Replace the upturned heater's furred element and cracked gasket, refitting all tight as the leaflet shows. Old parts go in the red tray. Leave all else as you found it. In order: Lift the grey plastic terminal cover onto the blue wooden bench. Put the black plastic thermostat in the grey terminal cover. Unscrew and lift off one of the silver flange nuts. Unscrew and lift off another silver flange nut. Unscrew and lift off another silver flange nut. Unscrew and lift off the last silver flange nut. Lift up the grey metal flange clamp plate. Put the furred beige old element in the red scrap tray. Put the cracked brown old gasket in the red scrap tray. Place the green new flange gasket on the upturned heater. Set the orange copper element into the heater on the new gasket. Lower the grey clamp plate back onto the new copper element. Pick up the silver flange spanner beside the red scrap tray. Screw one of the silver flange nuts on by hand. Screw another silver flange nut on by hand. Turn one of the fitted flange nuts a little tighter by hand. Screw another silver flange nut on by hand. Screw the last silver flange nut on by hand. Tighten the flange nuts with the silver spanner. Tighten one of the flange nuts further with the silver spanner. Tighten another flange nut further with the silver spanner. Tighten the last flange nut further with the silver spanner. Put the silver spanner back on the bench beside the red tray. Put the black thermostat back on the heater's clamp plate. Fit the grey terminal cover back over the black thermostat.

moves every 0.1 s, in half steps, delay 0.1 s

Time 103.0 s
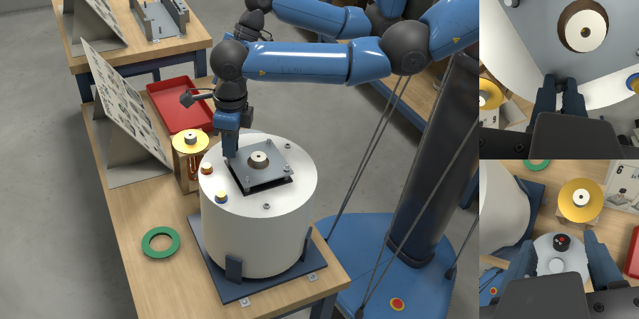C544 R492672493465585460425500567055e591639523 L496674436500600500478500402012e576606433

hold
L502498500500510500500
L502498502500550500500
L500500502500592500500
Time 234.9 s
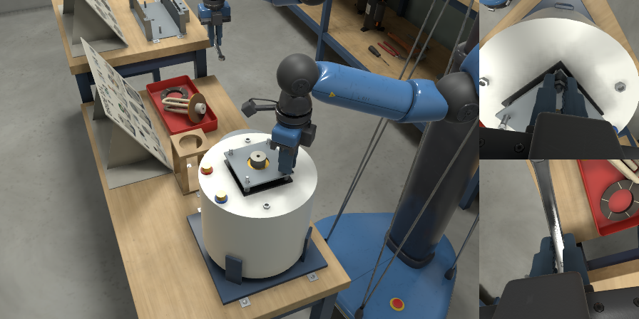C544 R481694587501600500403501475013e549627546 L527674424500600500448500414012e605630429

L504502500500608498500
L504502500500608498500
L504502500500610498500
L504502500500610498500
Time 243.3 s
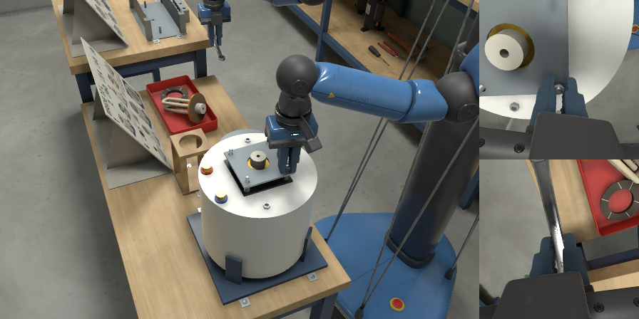C544 R481694587501600500403501475013e549627546 L527674424500600500600500506012e605630429

L504500498502612500500
L504500498500612498500
L502500498500612500500
L502500500500604500500
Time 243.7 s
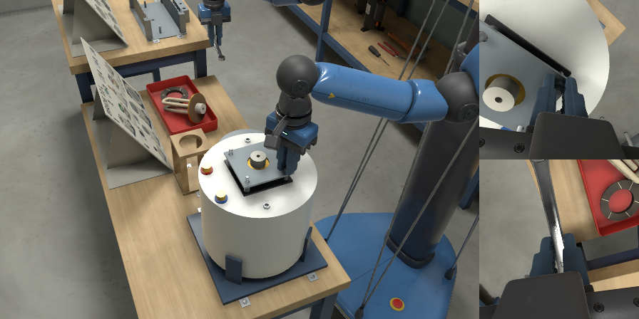C544 R481694587501600500403501475013e549627546 L527674424500600500569500427012e605630429

L502500500500564500500
L502498500500522498510
L502498500500504498509
L502498500500500500500
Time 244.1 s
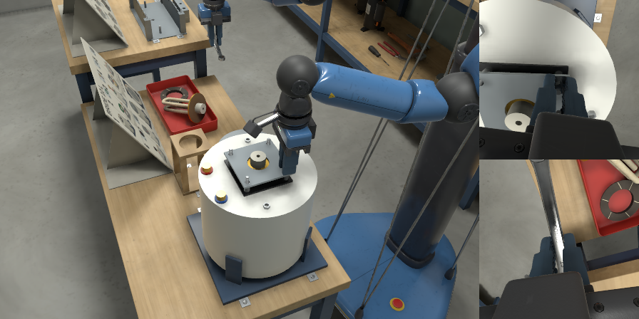C544 R481694587501600500403501475013e549627546 L527674424500600500525500403012e605630429

hold
L502500500500492500500
L500500500500452500500
L500500500500408500500
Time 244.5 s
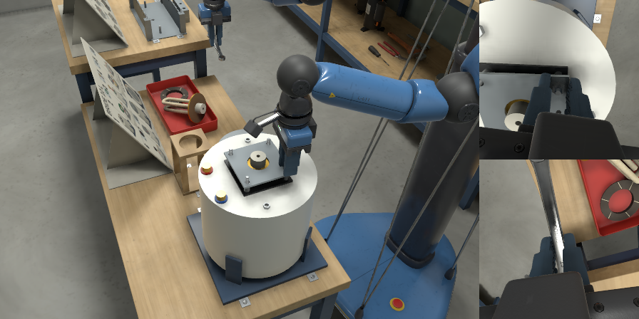C544 R481693587500600500403501475013e549627546 L527674424500600500527500404021e606630429

L500500498500390500500
L500500498500388500500
L500498500500388500500
L502498500498386500500
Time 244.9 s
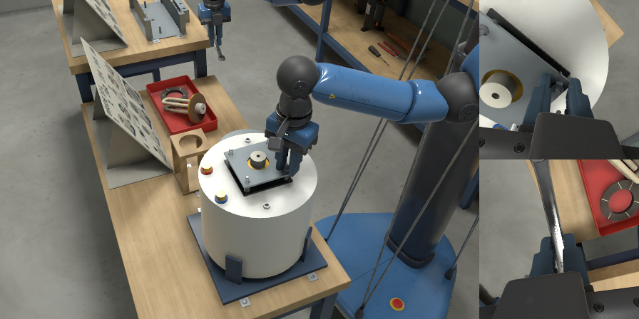C544 R481694587501600500403501475013e549627546 L527674424500600500587500450021e606630429

L502500500498386500500
L500500502500388500500
L500500500500388500500
L500500500500388500500
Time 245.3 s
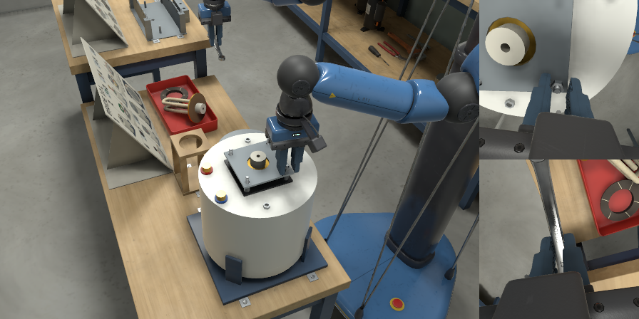C544 R481694587500600500403501475013e549627546 L527674424500600500594500535021e606630429

L500500500500388500500
L500498500500386500500
L502498500500386500500
L502500500500388500500
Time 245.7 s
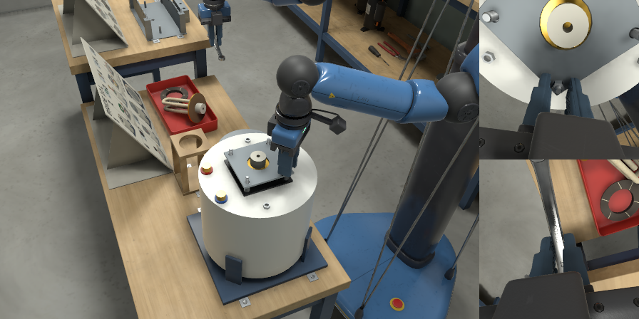C544 R481694587500600500403501475013e549627546 L527674424500600500534500594021e605630429

L500500500500388500500
L500498500500388500500
L500498500500386500500
L500500500500386500500
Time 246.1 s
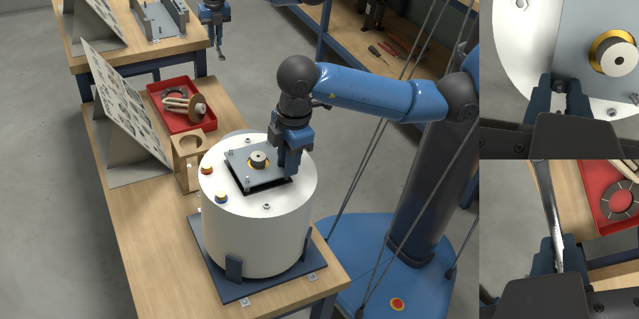C544 R481694587500600500403501475013e549627546 L527674424500600500450500587021e605630429

L500500500500388500500
L502500500500388500500
L502500500500388500500
L500500500500388500500
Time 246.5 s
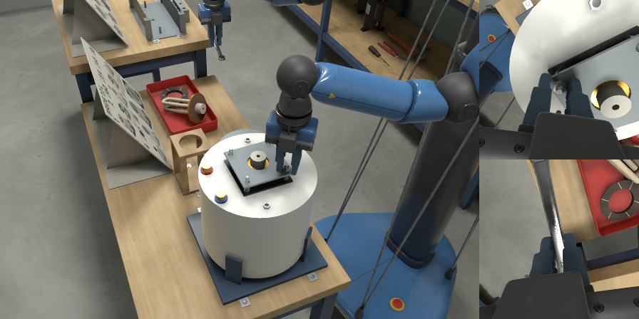C544 R481694587500600500403501475013e549627546 L527674424500600500401500517021e606630429

L500498500498388500500
L500498500498396500479
L500500500500434500500
L502500498500476500500
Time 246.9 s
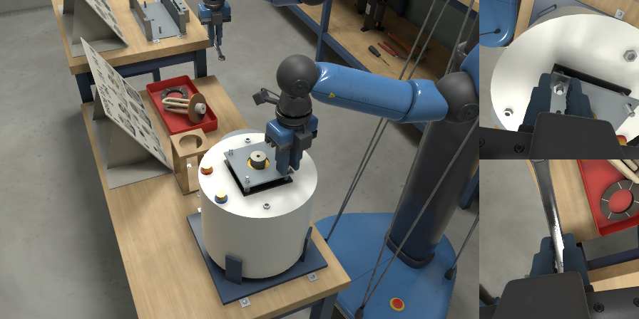C544 R481694587500600500403501475013e549627546 L527674424500600500422500438021e605630429

hold
hold
L502500502
hold
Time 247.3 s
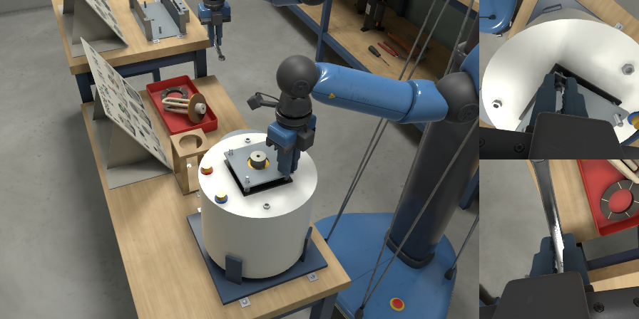C544 R481694587501600500403501475013e549627546 L527674423500600500429500430012e606630429

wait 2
L502500502502548500500
L502500502502596500500
L502500502500612500500
L502500502500616500500
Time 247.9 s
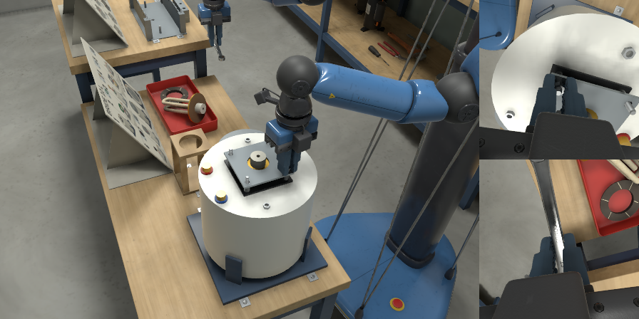C544 R481694587501600500403501475013e549627546 L527674423500600500409500459012e606630429

L502500502502616500500
L504500502502614498500
L504500502500614498500
L504500502500616500500
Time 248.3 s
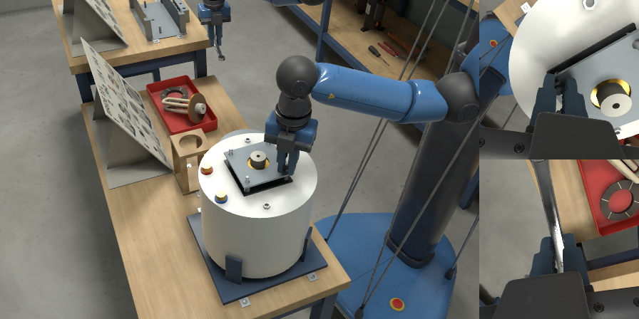C544 R481694587501600500403501475013e549627546 L527674423500600500410500544012e605630429

L506500502502614498500
L506500502502614498500
L506500502500614498500
L506500500500614498500
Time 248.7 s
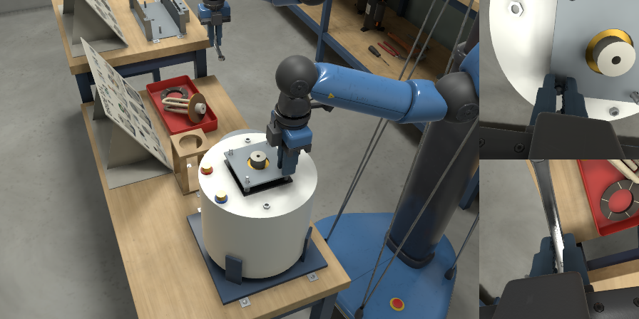C544 R481694587501600500403501475013e549627546 L526674424500600500476500597012e605630429

L506500500500616498500
L506500500500616498500
L506500500500614498500
L506500498500614498500
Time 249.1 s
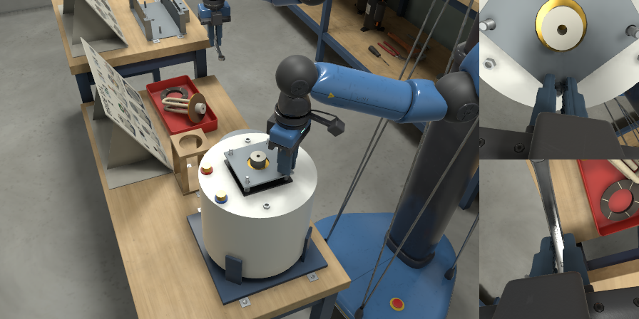C544 R481694587501600500403501475013e549627546 L526674424500600500559500581012e605630429

L506500498500614498500
L504500498500614498500
L504500498500614498500
L504500498500614500500
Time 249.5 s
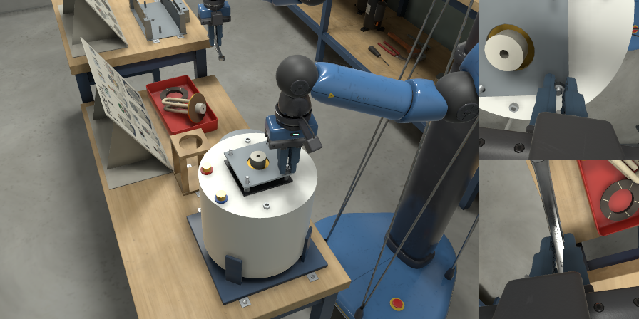C544 R481694587501600500403501475013e549627546 L527674424500600500600500507012e605630429

L504500498500614500500
L502500498500614500500
L502500498500614498500
L502500498500604500500
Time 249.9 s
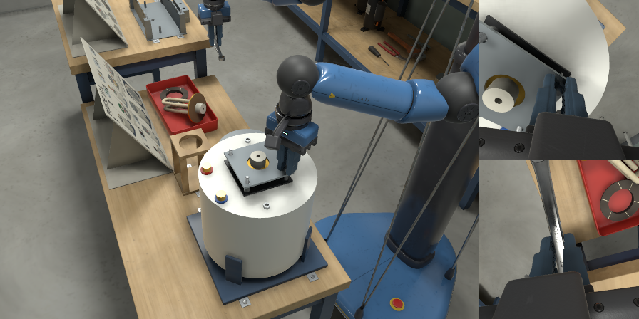C544 R481694587501600500403501475013e549627546 L527675424500600500569500427012e606630429

L502500498500564500500
L502500498500522500510
L500500498500504500509
hold
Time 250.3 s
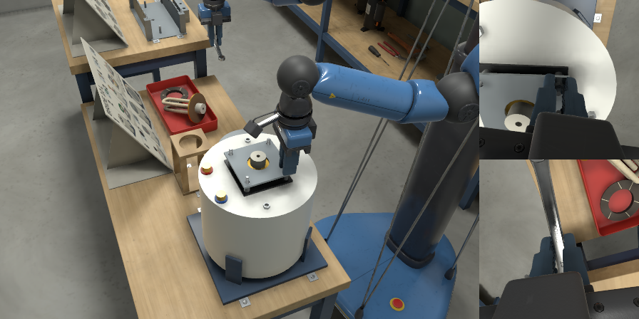C544 R481694587501600500403501475013e549627546 L527675424500600500525500403012e606630429

hold
L500498500500490500500
L500498500500450500500
L500500502500410500500
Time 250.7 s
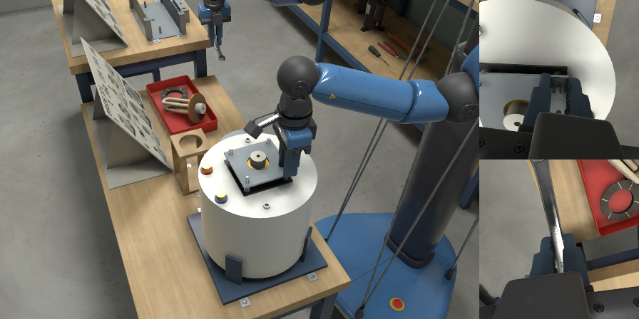C544 R481693587500600500403501475013e549627546 L527674424500600500527500404021e606630429

L502500502500392500500
L502498500500388500500
L500498500500386500500
L500500500500386500500
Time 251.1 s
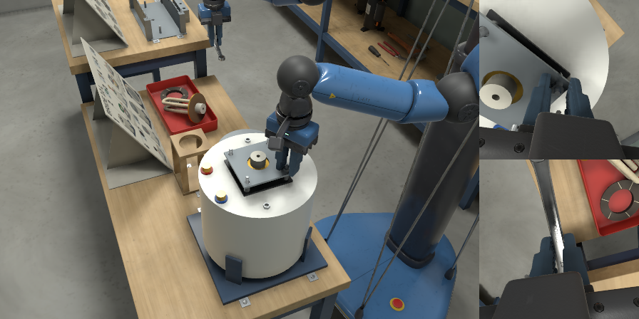C544 R481694587500600500403501475013e549627546 L527674424500600500587500450021e606630429

L500500500500388500500
L500500500500388500500
L500500500500388500500
L502500500500386500500
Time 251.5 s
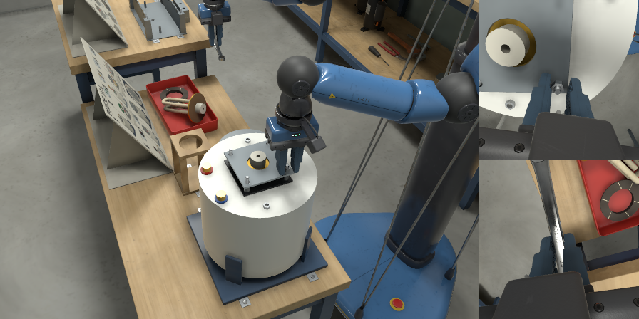C544 R481694587500600500403501475013e549627546 L527675424500600500594500534021e606630429

L502498500500386500500
L500498500500388498500
L500500500500388498500
L500500500500388500500
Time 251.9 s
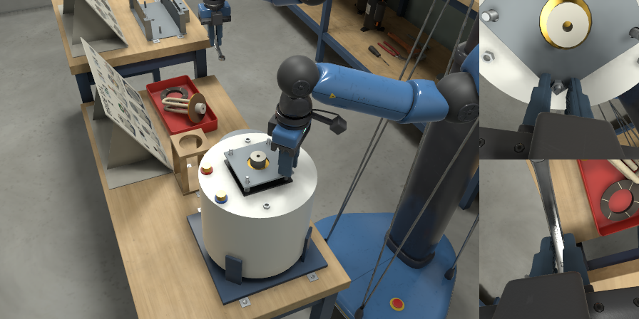C544 R481694587500600500403501475013e549627546 L527674424501600500534500594021e605630429

L500500500498388500500
L502498500498386500500
L502498500500386500500
L500500498500388500500
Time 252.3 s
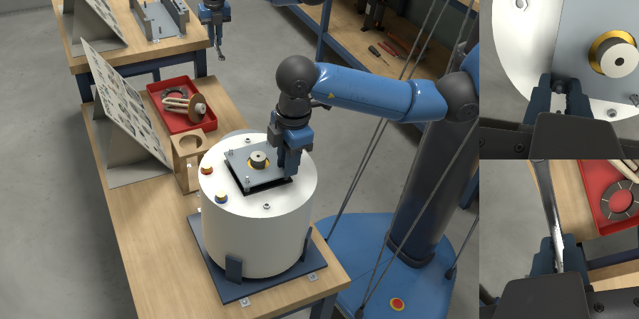C544 R481694587500600500403501475013e549627546 L527674424501600499450501586021e605630429

L500500498500388500500
L500500500500388500500
L500500500500386500500
L500498500498386500500
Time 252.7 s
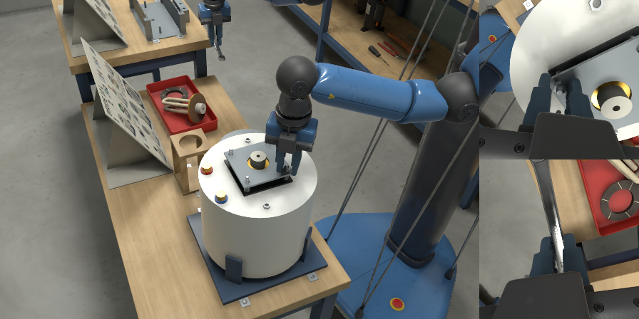C544 R481694587500600500403501475013e549627546 L527675424501600500402501518021e605630429

L502498500498388500500
L502500502500396502479
L502500500500434500500
L500500500500476500500
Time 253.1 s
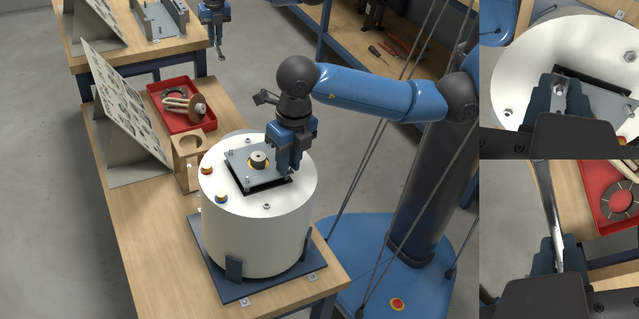C544 R481694587500600500403501475013e549627546 L527675424500600500422500438021e606630429

hold
hold
hold
hold
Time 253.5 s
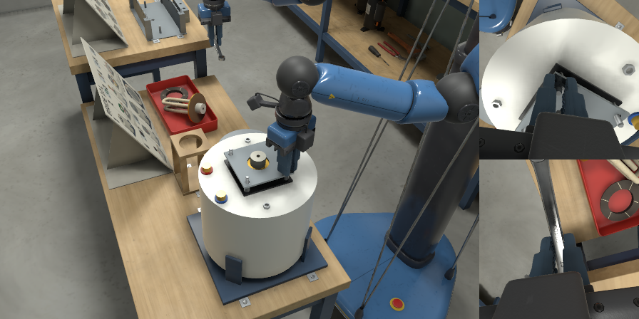C544 R481694587500600500403501475013e549627546 L527675424500600500429500430012e606630429

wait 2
L502500500500548500500
L502500500500598500500
L502500502500612500500
L502500502500612500500
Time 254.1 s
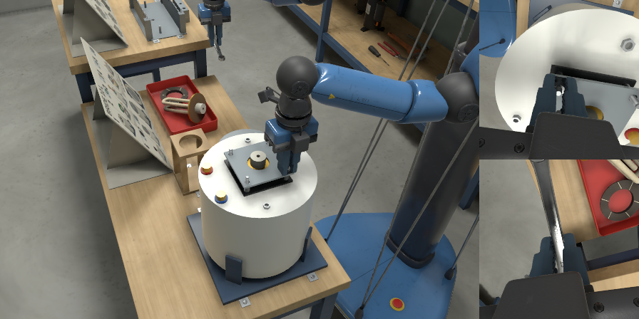C544 R481694587501600500403501475013e549627546 L527675424500600500405500470012e605630429

L504500502500614500500
L504500502500614498500
L504500502500614498500
L504500502502612498500
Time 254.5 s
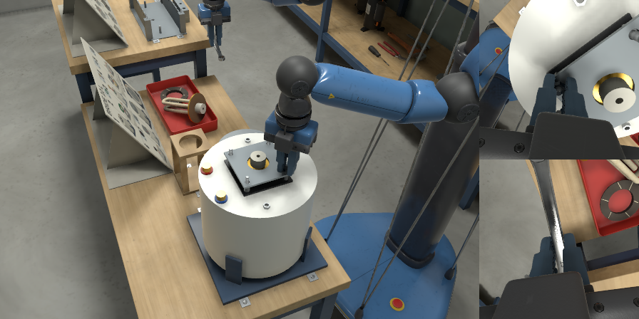C544 R481694587501600500403501475013e549627546 L527675424500600500416500554012e606630429

L504500502502612498500
L504500502500614498500
L506500500500614500500
L506500500500612500500
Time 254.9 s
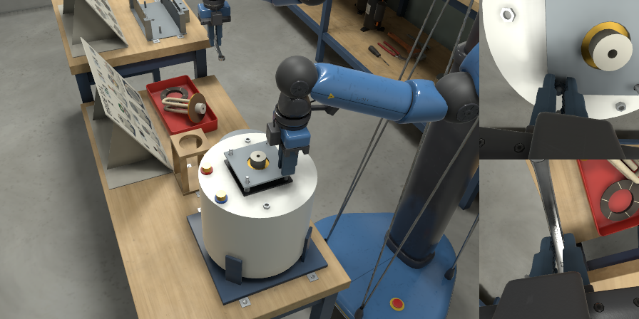C544 R481694587501600500403501475013e549627546 L526675424500600500488500599012e605630429

L506500500500612498500
L506500500500612498500
L506500500500612498500
L504500500500614498500
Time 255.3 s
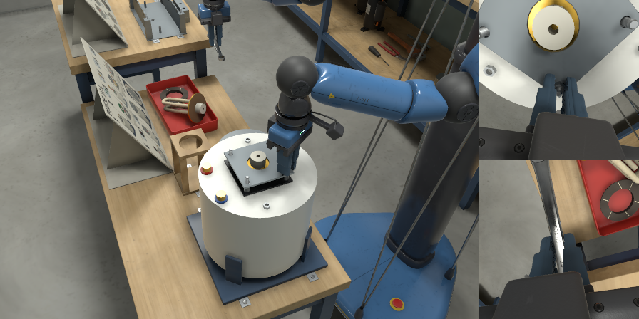C544 R481694587501600500403501475013e549627546 L526675424500600500568500574012e606630429

L504500498500614498500
L504500498500614498500
L504500498500612498500
L504500498500612500500
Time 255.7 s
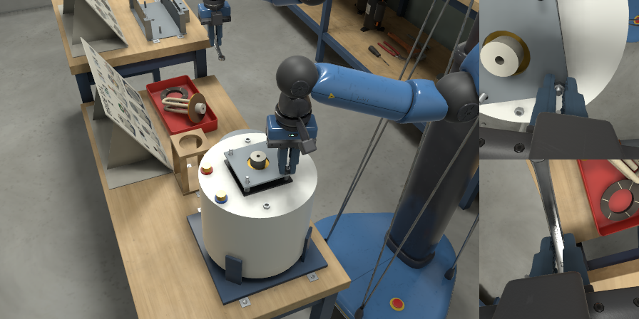C544 R481694587501600500403501475013e549627546 L527675424500600500600500495012e605630429

L504500498500612500500
L504500498500612500500
L502500498500612500500
L502500498500606500500
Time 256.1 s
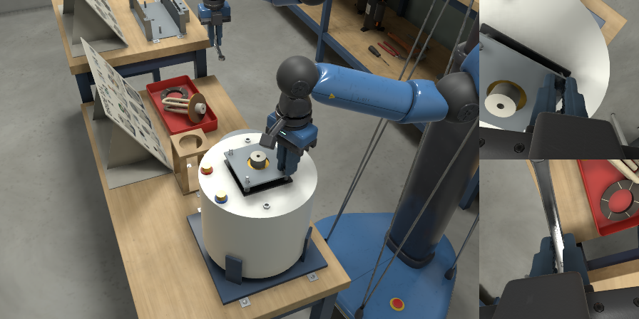C544 R481694587501600500403501475013e549627546 L527675424500600500561500420012e606630429

L502500498500564498500
L502498500500522498510
L502498500500504500509
hold
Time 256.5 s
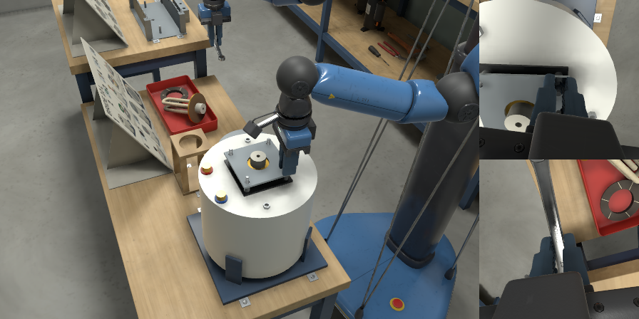C544 R481694587501600500403501475013e549627546 L527675424500600500524500403012e606630429

hold
L502500500500490500500
L500500500500450500500
L500500500500410500500
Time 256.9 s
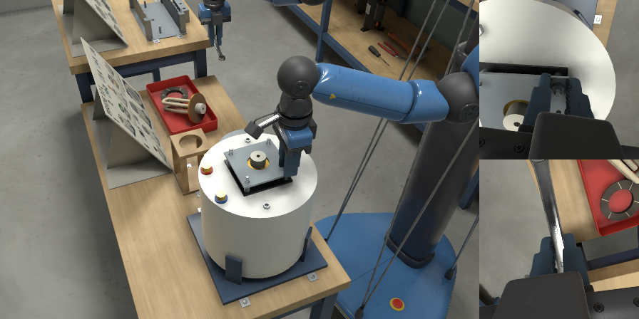C544 R481693587500600500403501475013e549627546 L527675424500600500533500405021e606630429

L500500500500392500500
L500500500500388500500
L500498498500386500500
L500498498500386500500
